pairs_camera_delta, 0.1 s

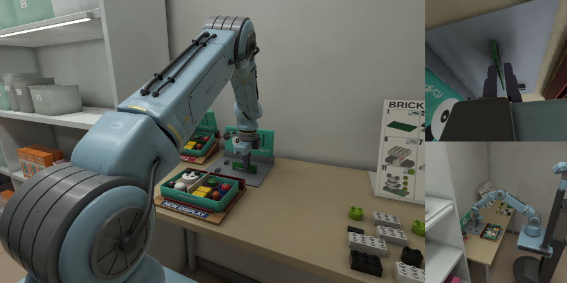R 126 76 834, 3 95 30, -47 28 -84, 13. Base. Camera 367, -3 -95 -30

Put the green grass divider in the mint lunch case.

position x=-1 y=+3 z=+0 grip=+1
